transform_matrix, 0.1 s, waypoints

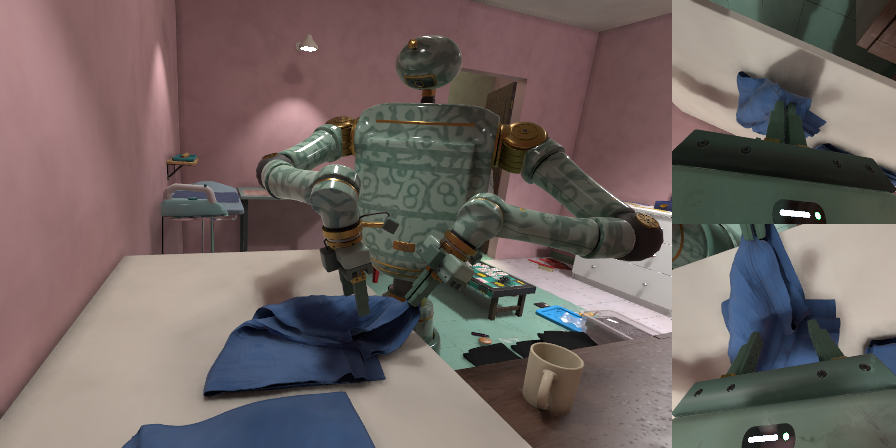R 478 -17 949, -23 17 -96, 74 67 -6, 65. L 383 75 934, 15 -49 -86, 72 65 -25, 3. Base. Camera 1052 169 1227, -90 -37 -22, -39 92 7
right matrix: -0.633 0.740 -0.225 0.478 0.724 0.670 0.166 -0.017 0.273 -0.058 -0.960 0.949; gripper: 0.065
left matrix: -0.682 0.716 0.147 0.383 0.578 0.652 -0.491 0.075 -0.448 -0.250 -0.859 0.934; gripper: 0.003
base: 0.000 0.000 0.000

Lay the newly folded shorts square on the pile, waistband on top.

right matrix: -0.635 0.740 -0.224 0.483 0.723 0.671 0.168 -0.018 0.274 -0.055 -0.960 0.946
left matrix: -0.684 0.716 0.141 0.383 0.585 0.654 -0.480 0.075 -0.436 -0.246 -0.866 0.934; gripper: 0.006
base: 0.000 0.000 -0.001
